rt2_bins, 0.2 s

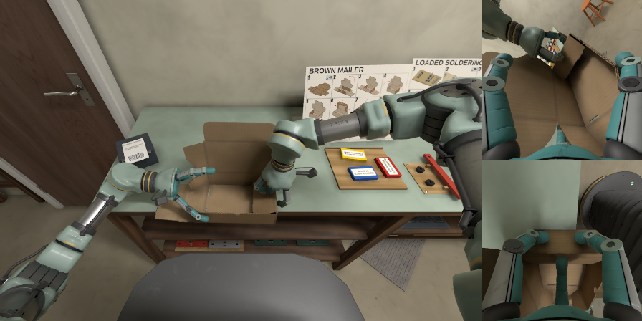R 444 -101 908, 2 2 -100, -85 52 0, 33, tips 0 -31 147, 27 16 146, -10 6 120. L 439 96 954, 1 -98 -18, -83 9 -55, 142, tips 0 91 142, 74 -43 144, -87 -51 135. Base. Head 0 49. Camera 96 3 1461, 66 0 -75, 0 -100 0

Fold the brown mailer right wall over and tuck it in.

0 128 128 130 131 127 128 123 128 107 129 128 128 128 141 127 128 128 128 128 128 128 128 0 128 128 128 128 128 128 128 128 128 128 128 128 128 128
